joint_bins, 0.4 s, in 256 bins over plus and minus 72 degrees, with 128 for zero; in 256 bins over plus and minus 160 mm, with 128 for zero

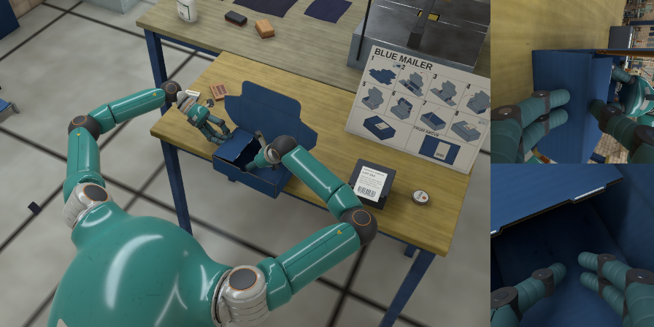R joints 111 56 -68 102 87 -58 95, 570 15 826, 23 52 -82, 92 -40 1, 13, tips 0 -15 146, 12 14 146, -12 15 147. L joints 88 72 -50 83 -39 65 -74, 585 141 860, 0 -89 -46, -2 -46 89, 20, tips 0 26 147, 12 -11 145, -12 -12 146. Torso joints 307. Base. Camera -269 -468 1976, 55 34 -77, 52 -86 -1

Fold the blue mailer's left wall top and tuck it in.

128 128 128 128 128 128 128 42 128 128 128 128 128 128 128 128 128 128 128 128 128 128 128 128 10 128 128 128 128 128 128 128 128 128 128 128 128 128
